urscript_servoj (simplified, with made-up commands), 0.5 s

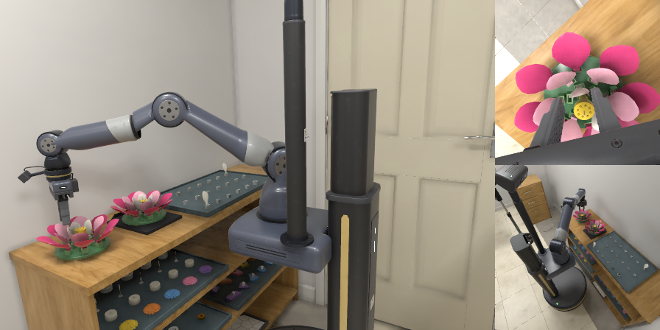R joints -40 65 33 1 81 -28, 560 420 110, 0 3 -100, 92 -38 -1, 36. Torso joints 478. Base. Camera -411 939 468, 52 -82 -22, -85 -53 -4
servoj([-0.6895, 1.1430, 0.5682, 0.0237, 1.4111, -0.4933])
rq_move(172)
set_torso([0.478])
set_base([0.000, 0.000, 0.0000])

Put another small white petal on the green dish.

servoj([-0.6104, 0.8999, 0.9613, 0.0164, 1.2674, -0.3778])
rq_move(162)
